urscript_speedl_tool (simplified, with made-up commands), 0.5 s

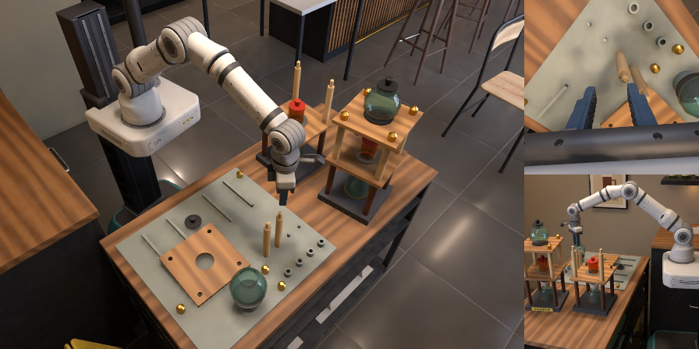R 70 844 701, 0 100 0, 4 0 -100, 37. Camera 1082, 1 73 68, 100 -2 0

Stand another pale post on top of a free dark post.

speedl(in_tool([-0.006, 0.035, 0.032, 0.00, 0.00, 0.00]), a=5)
rq_move(170)
